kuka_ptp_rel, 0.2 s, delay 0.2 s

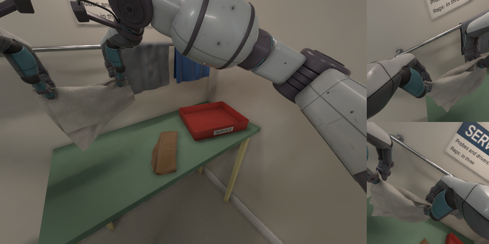R joints 134 33 -70 109 65 -80 56, 760 46 310, 17 12 -98, 91 35 21, 3, tips 21 48 151, 30 71 153, 6 73 154. L joints 141 58 -75 126 63 -96 85, 699 214 313, 25 -8 -97, -91 -35 -21, 0, tips 21 -49 151, 29 -68 153, 6 -70 153. Torso joints 270. Base. Head -17 33. Camera 266 -26 439, 80 -25 -54, -29 -96 0

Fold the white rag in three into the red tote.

R: PTP_REL {A1 0.07, A2 -0.03, A3 0.04, A4 -0.06, A5 0.07, A6 -0.04, A7 -0.04}
R: GRIP(0.0)
L: PTP_REL {A1 0.07, A2 -0.11, A3 0.06, A4 -0.12, A5 0.06, A6 -0.08, A7 -0.04}
L: GRIP(0.1)
